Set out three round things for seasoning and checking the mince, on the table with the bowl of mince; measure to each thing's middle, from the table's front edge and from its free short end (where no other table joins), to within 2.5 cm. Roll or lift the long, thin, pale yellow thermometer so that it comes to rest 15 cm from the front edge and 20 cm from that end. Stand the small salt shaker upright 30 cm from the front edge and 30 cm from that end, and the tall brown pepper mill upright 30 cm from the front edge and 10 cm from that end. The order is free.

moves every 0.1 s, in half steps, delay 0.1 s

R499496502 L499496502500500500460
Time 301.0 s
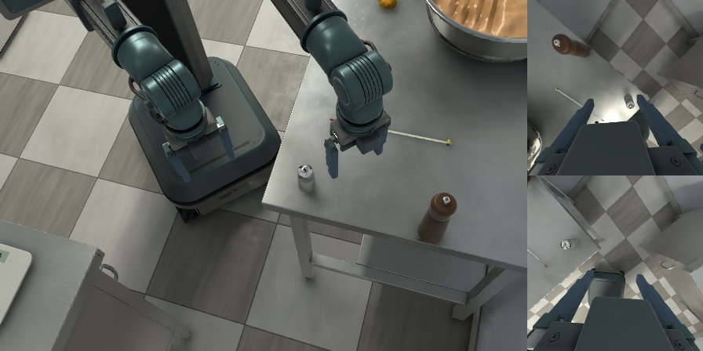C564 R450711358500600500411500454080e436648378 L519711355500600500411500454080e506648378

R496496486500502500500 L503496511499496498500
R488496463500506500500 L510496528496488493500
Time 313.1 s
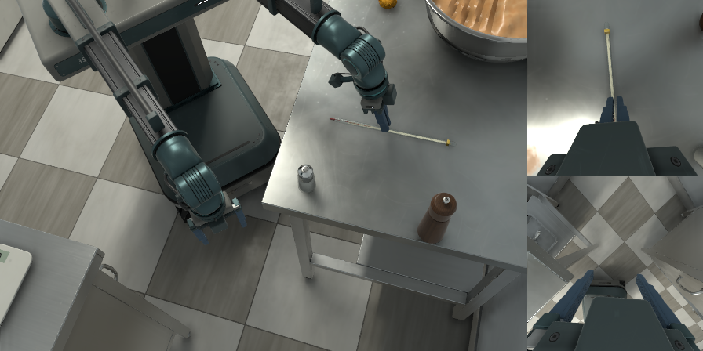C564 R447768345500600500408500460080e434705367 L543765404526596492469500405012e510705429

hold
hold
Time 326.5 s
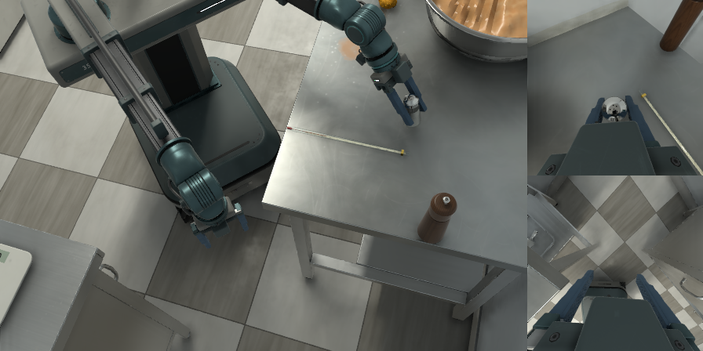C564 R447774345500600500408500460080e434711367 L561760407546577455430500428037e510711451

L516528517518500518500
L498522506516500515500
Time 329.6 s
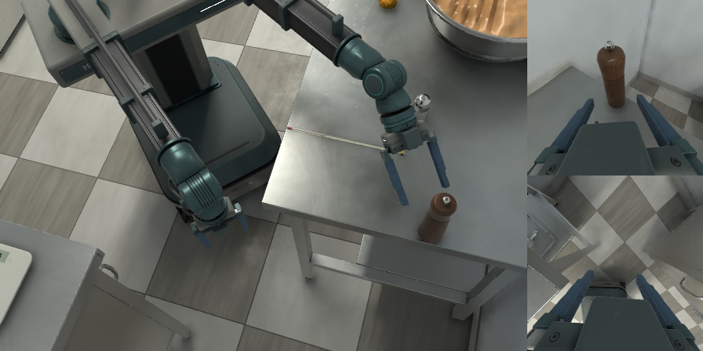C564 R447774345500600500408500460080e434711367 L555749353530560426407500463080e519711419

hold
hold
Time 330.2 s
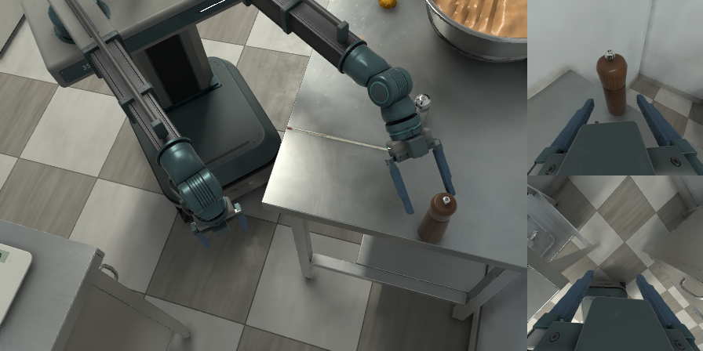C564 R447774345500600500408500460080e434711367 L558749347530560426407500462080e521711415

L521496450
L513494464
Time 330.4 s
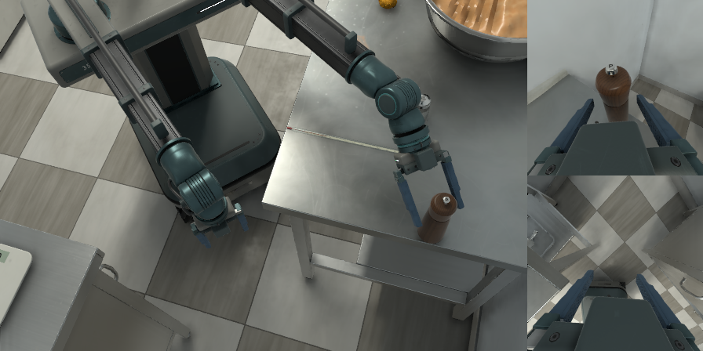C564 R447774345500600500408500460080e434711367 L561749340530560426407500462080e525711408

L505494483
hold
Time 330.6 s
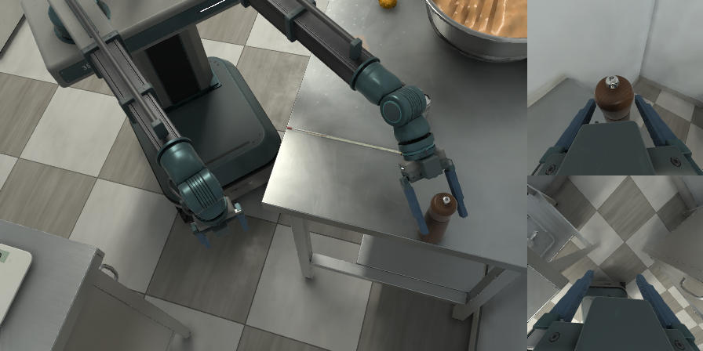C564 R447774345500600500408500460080e434711367 L562749337530560426407500462066e527711404

hold
L499494502500500500460
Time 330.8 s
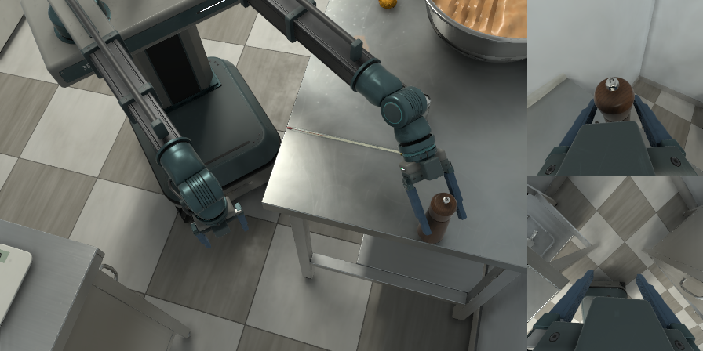C564 R447774345500600500408500460080e434711367 L562749337530560426407500462065e527711403

L500496500500500500460
L500496500500500500460
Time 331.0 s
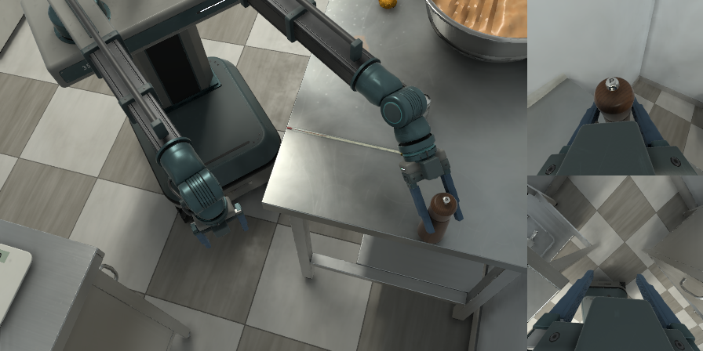C564 R447774345500600500408500460080e434711367 L562749337530559425407500462046e527711403

L498496501500500500490
L498482499493500496490
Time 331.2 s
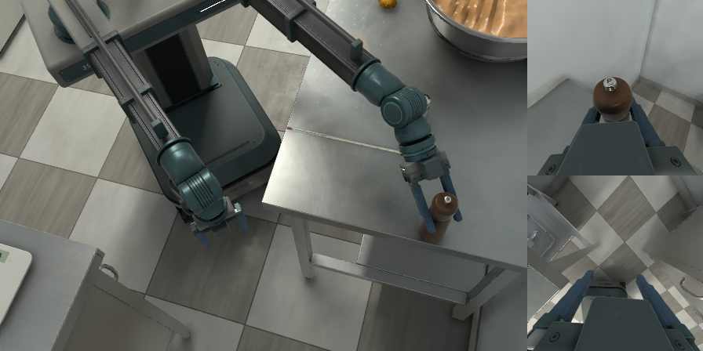C564 R447774345500600500408500460080e434711367 L562749337530560426407500462045e527711403

L501454498479500492490
L500448500476500491500
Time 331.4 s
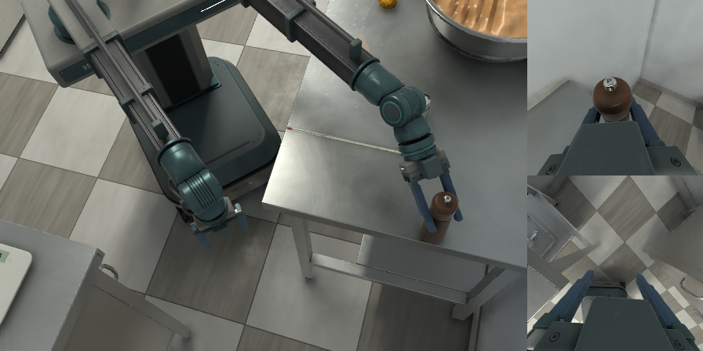C564 R447774345500600500408500460080e434711367 L562747336531556423407500462045e526711404

L499468502
hold
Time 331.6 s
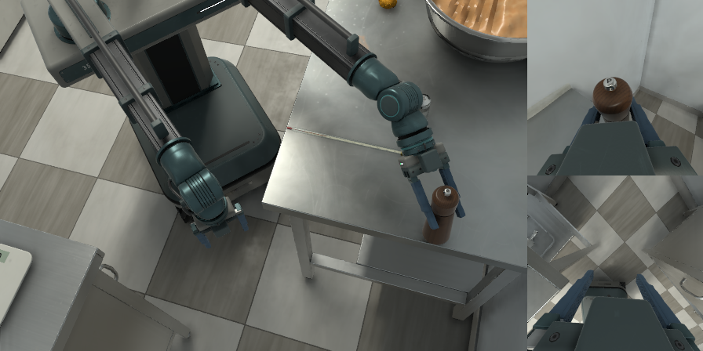C564 R447774345500600500408500460080e434711367 L562742336533549419407500462045e525711406

L499494502
hold
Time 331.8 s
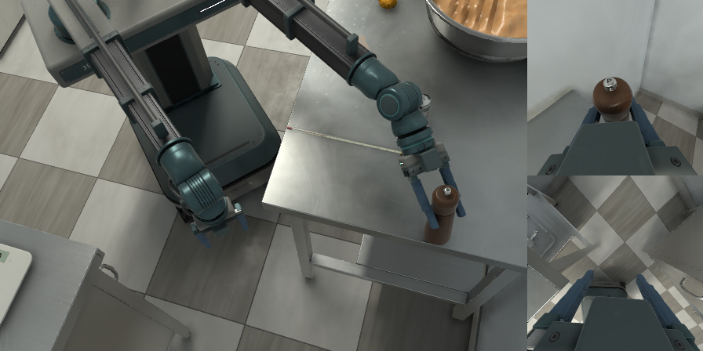C564 R447774345500600500408500460080e434711367 L562742336533548419407500462045e525711407

hold
hold
hold
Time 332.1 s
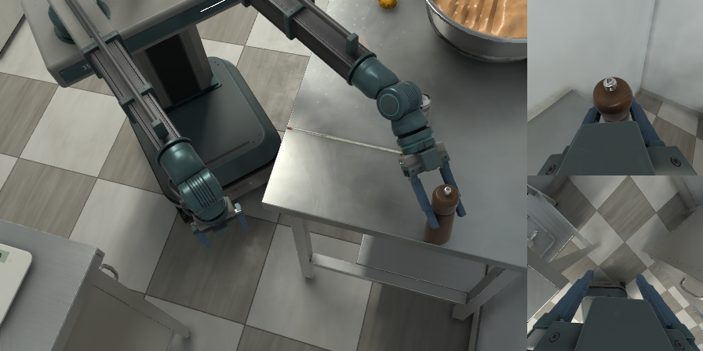C564 R447774345500600500408500460080e434711367 L562742336533548419407500462045e525711407

hold
L496494499
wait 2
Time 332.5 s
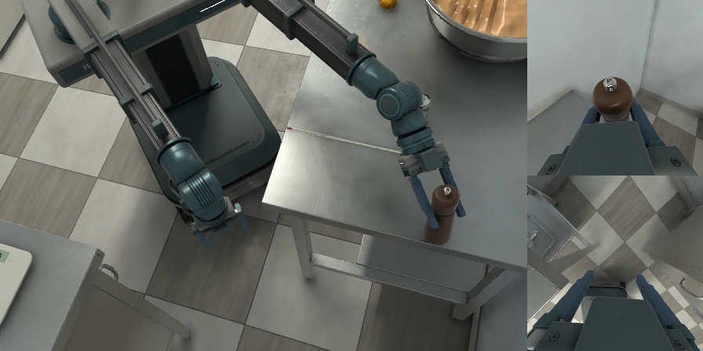C564 R447774345500600500408500460080e434711367 L562742336533548419407500462045e525711407

hold
L487494521
L477494541
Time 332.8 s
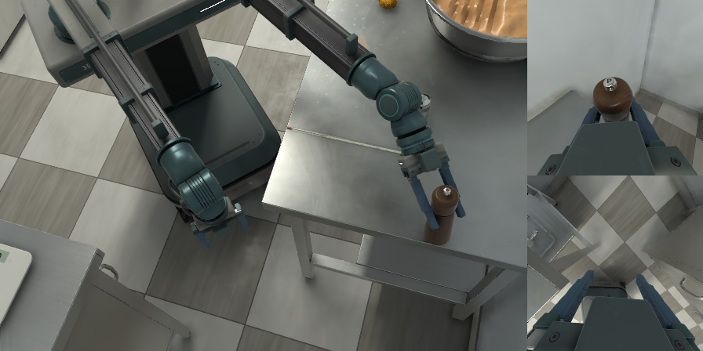C564 R447774345500600500408500460080e434711367 L562742336533548419407500462045e525711407

L465494562
L459496575500500500500
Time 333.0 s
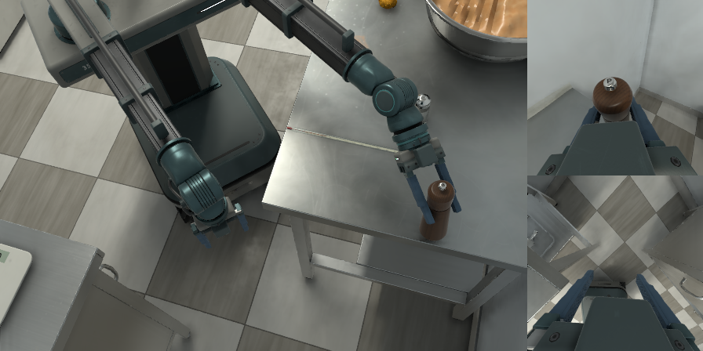C564 R447774345500600500408500460080e434711367 L560742340533548419407500462045e523711411

L454498582502500501500
L456504577504500501500
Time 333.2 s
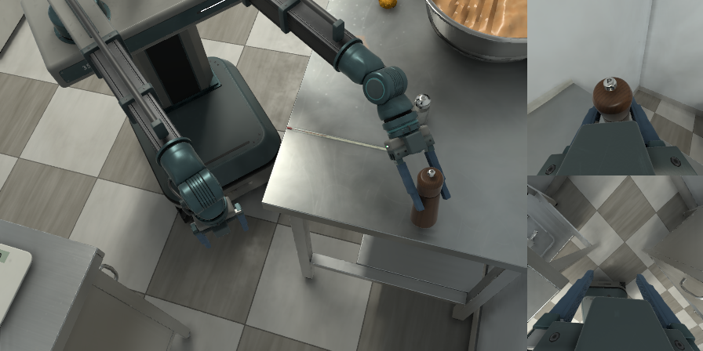C564 R447774345500600500408500460080e434711367 L556742348533548419407500462045e518711418

L467520553511500505500
L483532528517500507500
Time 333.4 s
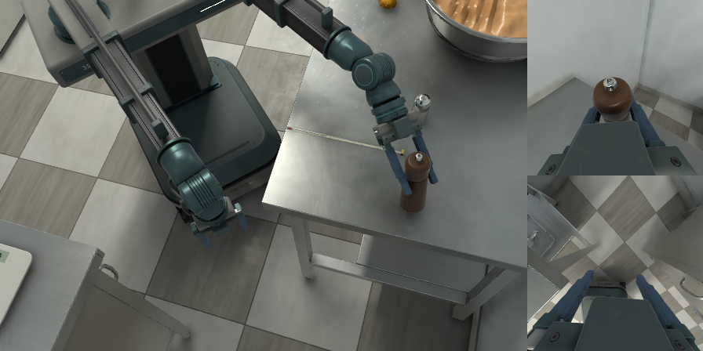C564 R447774345500600500408500460080e434711367 L551742356533549419407500462045e513711426

L495530511517500507500
L496518505511500503500
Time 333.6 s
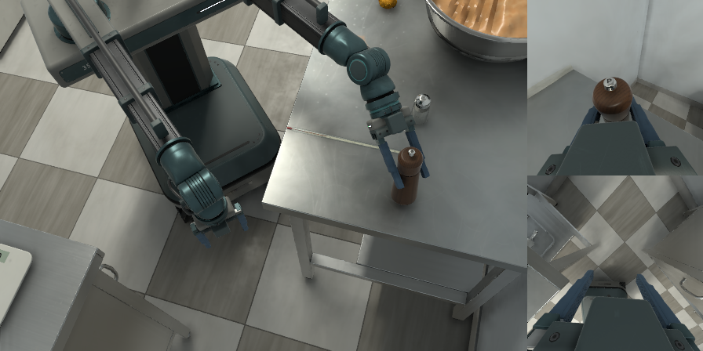C564 R447774345500600500408500460080e434711367 L549746359532555423407500462045e512711427

L498508501506500502500
hold
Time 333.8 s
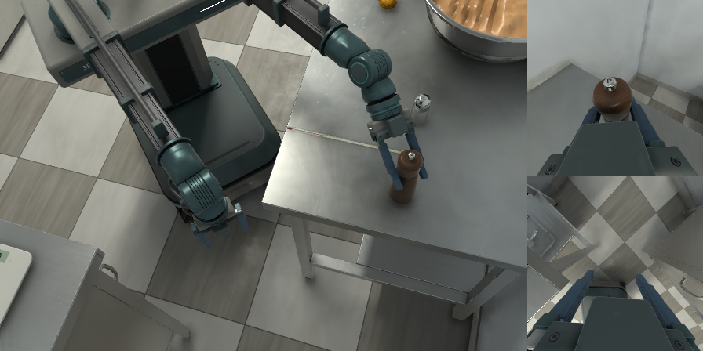C564 R447774345500600500408500460080e434711367 L549748360531559425407500462045e513711426

hold
hold
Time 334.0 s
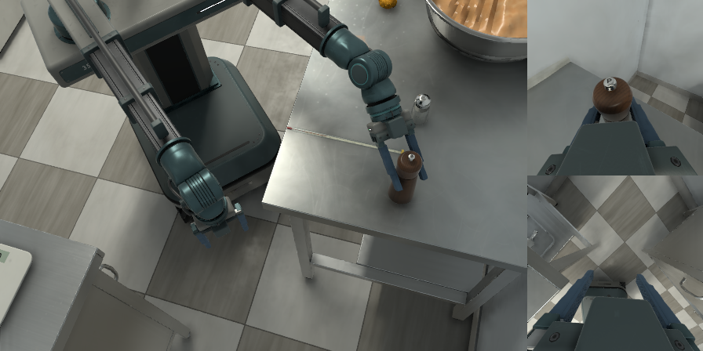C564 R447774345500600500408500460080e434711367 L549749360531560426407500462045e513711426

L499498502500500500535
hold
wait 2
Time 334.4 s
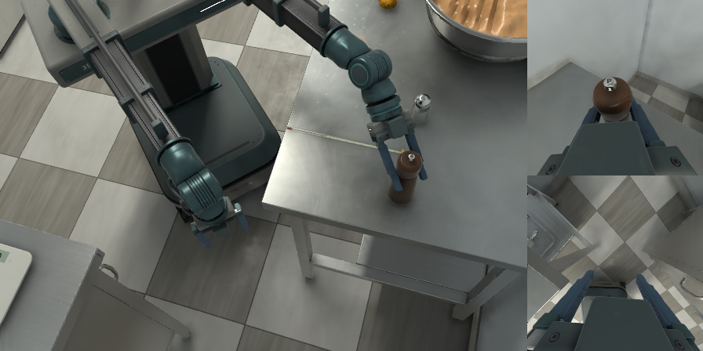C564 R447774345500600500408500460080e434711367 L549749360530560426407500462047e513711426

hold
hold
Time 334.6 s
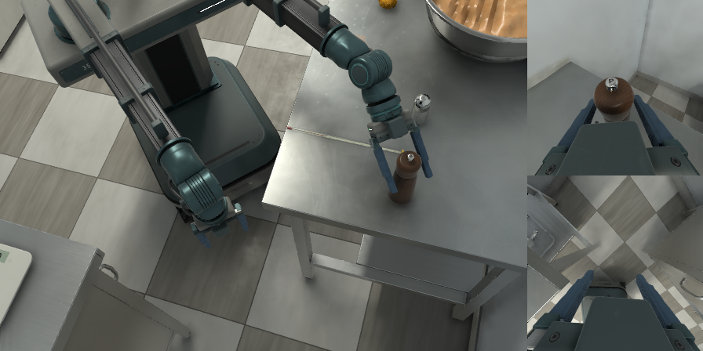C564 R447774345500600500408500460080e434711367 L549749360530560426407500462075e513711426

hold
hold
L494496513
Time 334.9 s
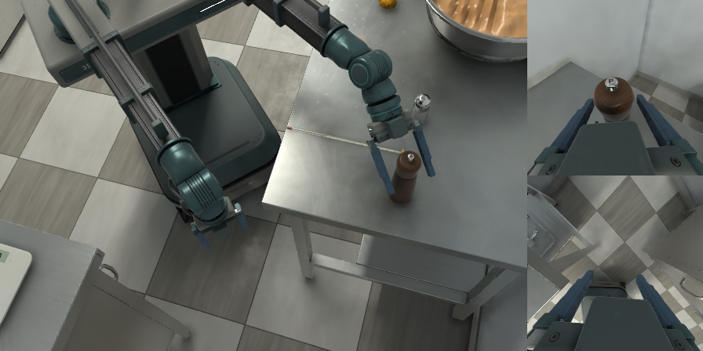C564 R447774345500600500408500460080e434711367 L549749360530560426407500462080e513711426

L484496533
L471496554
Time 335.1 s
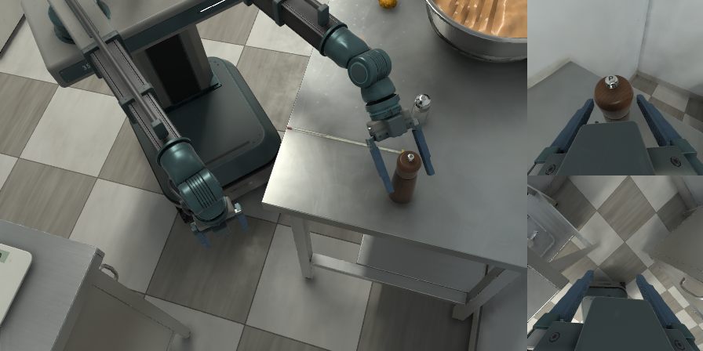C564 R447774345500600500408500460080e434711367 L548749362530560426407500462080e513711427

L460496570
L452496577
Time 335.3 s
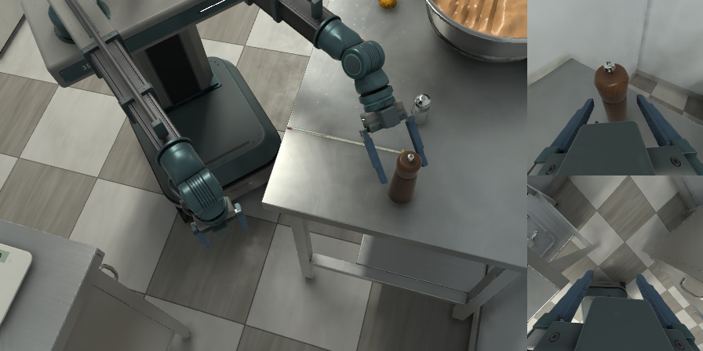C564 R447774345500600500408500460080e434711367 L545749368530560426407500462080e510711432

L446496576
L439498570
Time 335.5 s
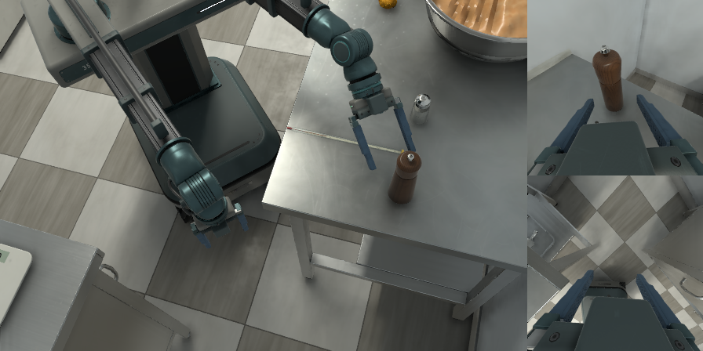C564 R447774345500600500408500460080e434711367 L539749376530560426407500462080e505711440

L438498561
L441498551
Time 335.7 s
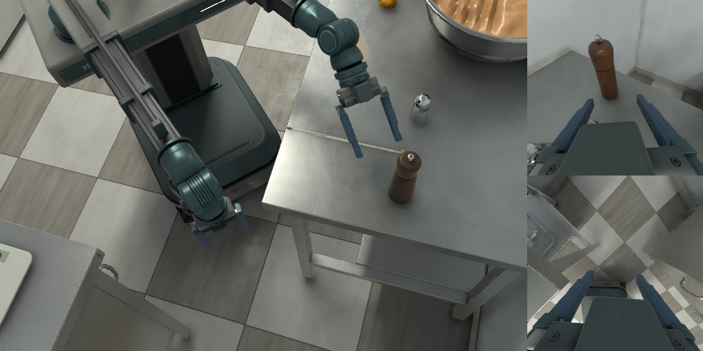C564 R447774345500600500408500460080e434711367 L533749383530560426407500462080e498711447

L446498540
L461498526500502500500
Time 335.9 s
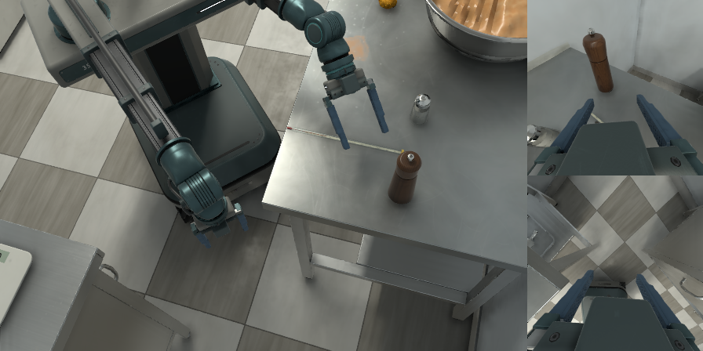C564 R447774345500600500408500460080e434711367 L527749388531560426408500462080e492711453

L481498513
hold
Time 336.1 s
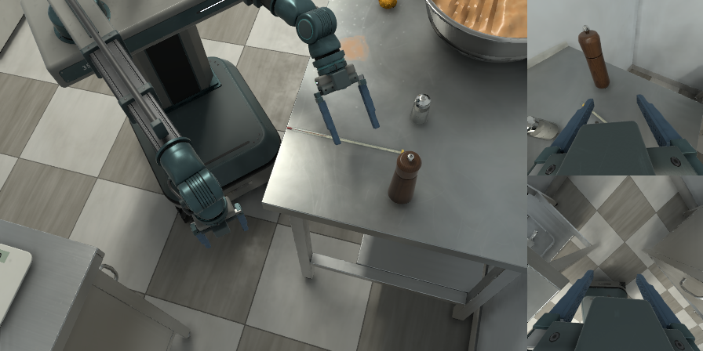C564 R447774345500600500408500460080e434711367 L523749390530560426407500463080e488711456

hold
hold
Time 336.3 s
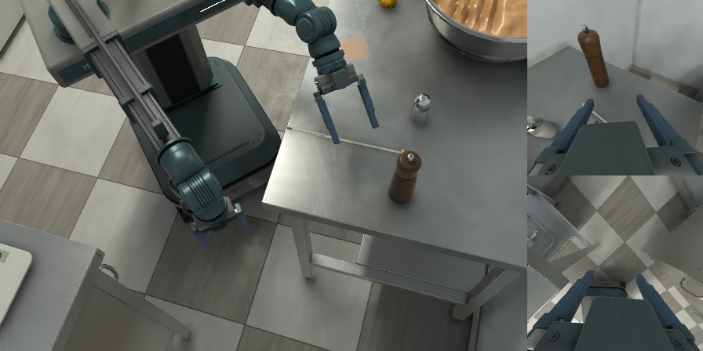C564 R447774345500600500408500460080e434711367 L523749390530560426407500463080e488711456

hold
hold
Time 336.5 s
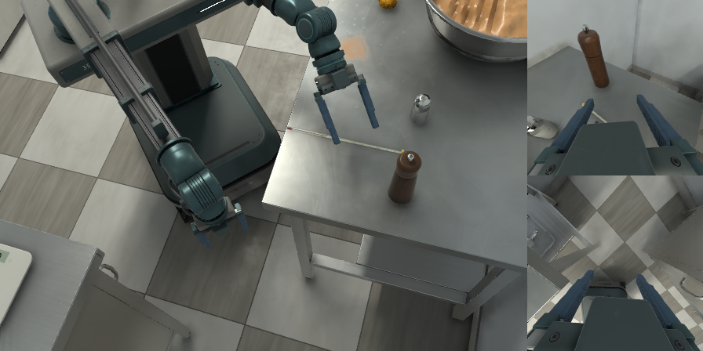C564 R447774345500600500408500460080e434711367 L524749390530560426407500463080e488711456

hold
hold
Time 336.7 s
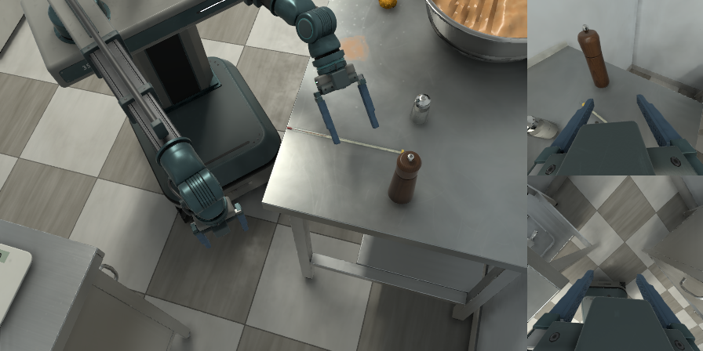C564 R447774345500600500408500460080e434711367 L523749391530560426407500463080e488711456

hold
hold
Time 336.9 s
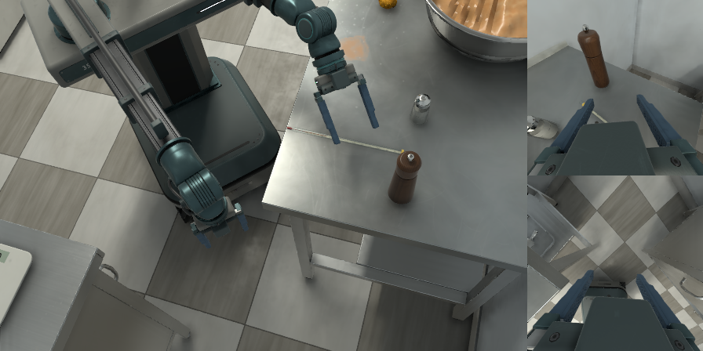C564 R447774345500600500408500460080e434711367 L523749391530560426407500463080e488711456

hold
hold
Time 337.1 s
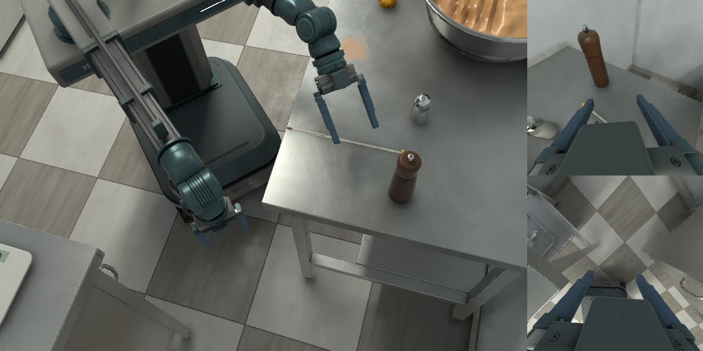C564 R447774345500600500408500460080e434711367 L523749391530560426407500463080e488711456

done
